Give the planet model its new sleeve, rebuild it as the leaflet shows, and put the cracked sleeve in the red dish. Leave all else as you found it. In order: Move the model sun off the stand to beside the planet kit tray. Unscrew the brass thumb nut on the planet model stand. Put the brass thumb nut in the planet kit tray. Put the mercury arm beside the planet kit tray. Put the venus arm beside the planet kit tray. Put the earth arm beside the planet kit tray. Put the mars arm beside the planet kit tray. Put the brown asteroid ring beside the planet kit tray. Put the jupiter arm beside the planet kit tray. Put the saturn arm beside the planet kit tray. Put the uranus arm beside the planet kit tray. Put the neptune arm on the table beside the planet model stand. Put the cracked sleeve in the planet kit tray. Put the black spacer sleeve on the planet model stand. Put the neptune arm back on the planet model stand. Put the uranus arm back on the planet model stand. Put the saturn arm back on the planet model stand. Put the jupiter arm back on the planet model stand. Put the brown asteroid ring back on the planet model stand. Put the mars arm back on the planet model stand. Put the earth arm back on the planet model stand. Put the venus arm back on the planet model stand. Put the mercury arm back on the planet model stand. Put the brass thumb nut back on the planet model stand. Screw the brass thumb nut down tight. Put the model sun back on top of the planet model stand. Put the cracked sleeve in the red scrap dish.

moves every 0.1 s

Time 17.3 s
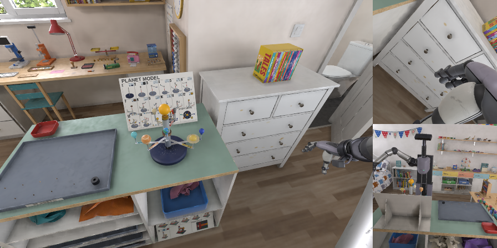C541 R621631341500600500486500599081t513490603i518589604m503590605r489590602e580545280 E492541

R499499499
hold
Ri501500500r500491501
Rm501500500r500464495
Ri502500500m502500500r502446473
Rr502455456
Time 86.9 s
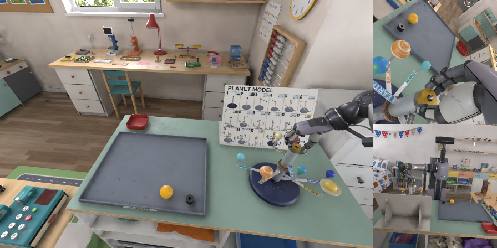C541 R591605334499600500403499526021t514523605i520556605m505557605r492534549e605576259 E492541

R498499500500493500500
hold
Rr500501499
Rt499516495i499493498m500493497
R498499501500501500500t500505499i500498499m500498499
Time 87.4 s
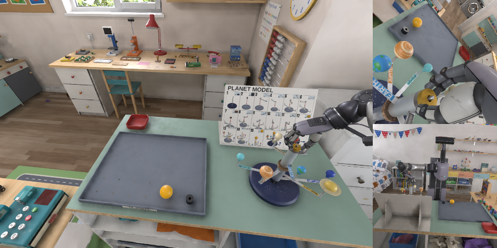C541 R591605335500600500403500523021t513523605i520556605m505557605r492535547e605576261 E492541

R498499501500506500500t500499500i500501500m500501500r500499501
R498499500500525499500t500498500i500502500m500502500r500499501
R499499500499546499500t500498500i500504500m500504500
R499499499500560500500t500497500i500505500m500505500
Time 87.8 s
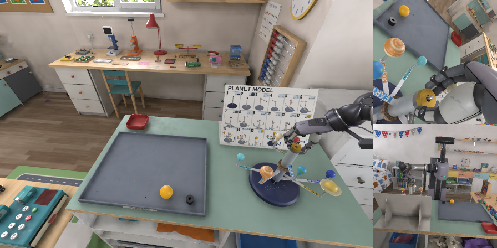C541 R591605335501600499412501548027t513519605i521558605m506559605r492534548e607578254 E492541

R499499499501565500500t500495499i500505500m500503500r500499503
R498499499501566500500t500496499i499503500r500499505
R498499500501567500500t499498500i499501500r500500506
R498499501501567501500
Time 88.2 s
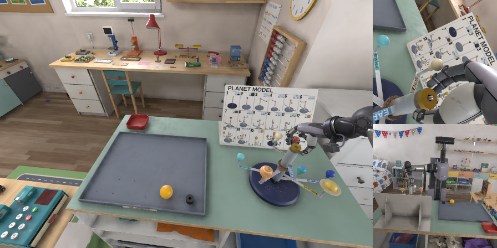C541 R590605335501600499475501597034t513515604i520563605m506562605r492534552e609584244 E492541

R499499501501567500500r500500503
R499498501501567500500t500501500
R499498501501563500500
R499499500501544500500
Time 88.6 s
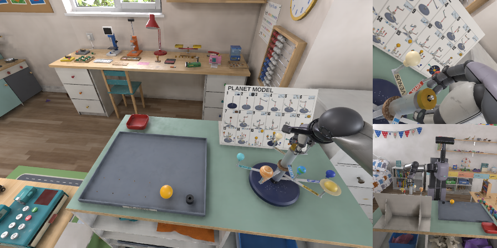C541 R590605335499600500553501585034t513516605i520563605m506562605r492534555e609581248 E492541

R500499500500522499500
R500499499500507499500
hold
hold
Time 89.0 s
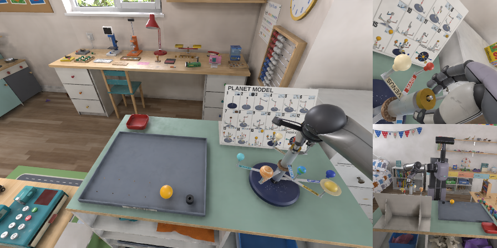C541 R591605335500600500569500572034t513516605i520563605m506562605r492534555e608579251 E492541

R499500500500499500500t500504500i500496500m500496500
R499500500499498500500t500505500i500495500m500495500
R499500500499497500500t500505500m500495500
R499499500500497500500t500505500i500495500m500495500
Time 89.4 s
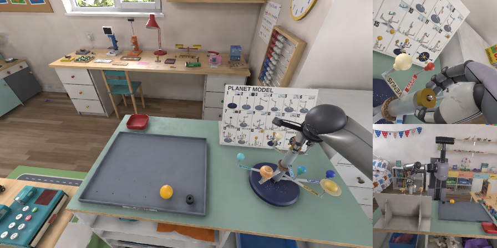C541 R591605335500600499568500574026t513520605i520558605m506558605r492534555e608579251 E492541

R499499500500497500500t499500500i500495500m500499500
R499499500500494500500i500497500
R498500500500476500500t500508498i500497499m500496498
R498500499500455501500t501517495i499495498m499493497r500500498
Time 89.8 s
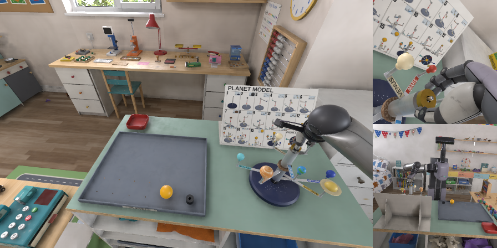C541 R591605335500600499559501581025t513520605i520556606m506557605r492534555e608580249 E492541

R499499499500440501500t502519495i499493498m499492497
R500498499501436501500t502519494i499492498m500491497r500500497
R500499500501435500500t501518494i499491497m500490496
R499499500501434500500i499490497r500500498
